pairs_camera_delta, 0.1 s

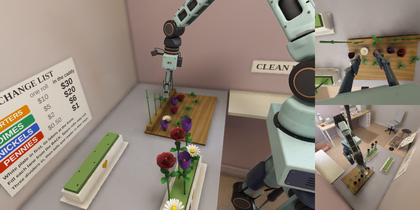R 46 -69 913, -8 86 51, 18 -49 85, 54. Base. Camera 615, -8 -84 -54

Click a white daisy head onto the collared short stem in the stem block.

position x=+7 y=+25 z=+0 rotation rx=-0.7 ry=-8.6 rz=-1.4 | base forward=+0 left=+0 turn_left=+0.0
